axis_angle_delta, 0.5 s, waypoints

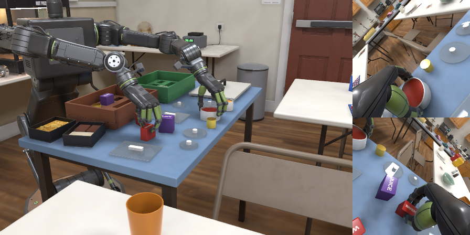R 672 12 41, 1 -2 -100, 94 34 1, 21, tips 16 30 124, 24 67 125, 6 66 125, -10 41 63, -21 39 57. L 676 293 36, 1 1 -100, -99 -15 -1, 68, tips 15 -6 124, 24 -88 125, 6 -88 125, -10 -40 64, -21 -39 58. Base. Camera 1467 -537 417, -72 60 -34, 64 77 -1

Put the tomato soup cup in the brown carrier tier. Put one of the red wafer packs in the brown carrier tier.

right position: -0.5 -0.4 2.9; gripper: 0.6; thumb: 0.3 2.4 -0.9; index: -0.2 -1.3 -0.4; middle: -0.1 -1.3 -0.5; ring: 0.0 0.0 -0.5; little: 0.0 0.1 -0.4
left position: -1.2 -1.6 3.7; rotation: -0.02 0.03 -1.00 2.5; gripper: 5.2; thumb: 0.1 -2.7 -0.3; index: -0.1 1.5 -0.1; middle: 0.0 1.5 -0.1; ring: 0.0 0.0 -0.5; little: 0.0 -0.1 -0.4
base: 0.0 0.0 0.0
